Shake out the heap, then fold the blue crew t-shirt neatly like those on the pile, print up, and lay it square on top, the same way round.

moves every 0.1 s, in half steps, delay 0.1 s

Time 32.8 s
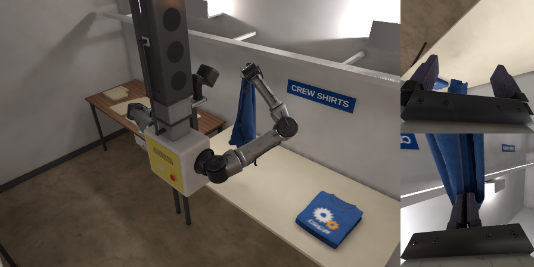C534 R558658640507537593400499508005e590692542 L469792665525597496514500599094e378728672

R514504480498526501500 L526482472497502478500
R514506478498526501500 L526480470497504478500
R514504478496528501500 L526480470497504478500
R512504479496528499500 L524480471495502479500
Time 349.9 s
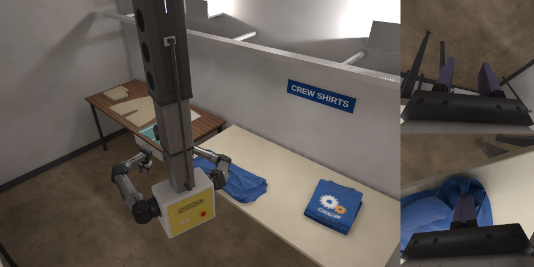C534 R452877707500600500439500579000e520840664 L368866680477597507407476529044e353801602

R478500529
R479500526
R484496522
R491490516
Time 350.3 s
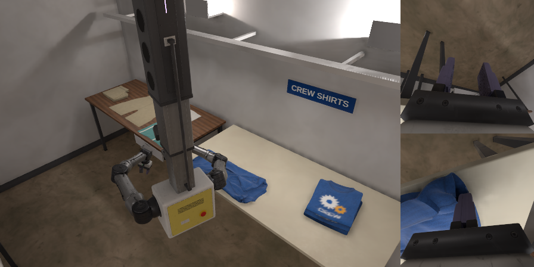C534 R447876713500600500439500579000e513839665 L368866680477597507407476529044e353801602

R496474512
R500462506500498500510
R508458497500494500500
R519460487500490500516
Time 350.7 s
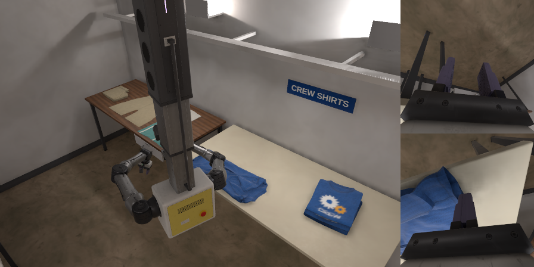C534 R446872716500600500439500579000e510836667 L368866680477597507407476529044e353801602

R533462478500490500500e545484501
R540466469500490500520
R539470472500492500500
R529478475498494501500e541490496
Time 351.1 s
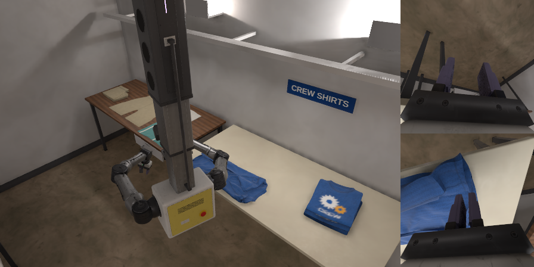C534 R451865713500600500434500575009e518833667 L368866680477597507407476529044e353801602

R516488486e525488500
hold
hold
hold
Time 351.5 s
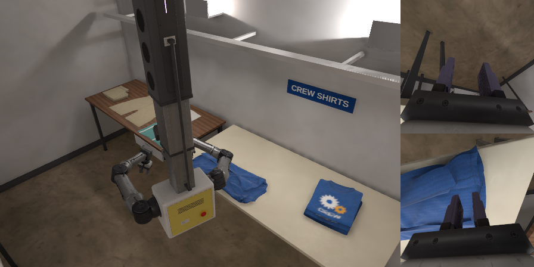C534 R456861709500600500431500573020e524832667 L368867680477597507407476529044e353801602

R500500500500490500500
R500500500500480500503
R498500501500474500500
R498502501500468500504
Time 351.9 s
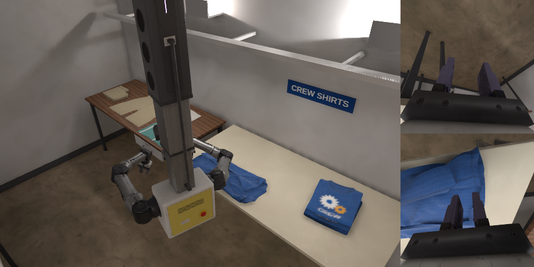C534 R456861709500600500427500568020e524831667 L368866680477597507407476529044e353801602

R498502501500464500500
R500504500500462500500
R498504501500462500500
R498506501502462499504
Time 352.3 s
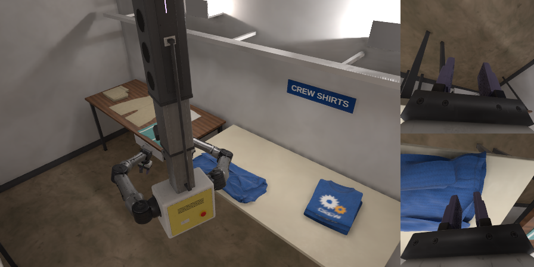C534 R455861709500600500414500551024e524831667 L368866680477597507407476529044e353801602

R498506501502460499500
R500506500500460500500
R500506500500462500500
R498508501500462500504
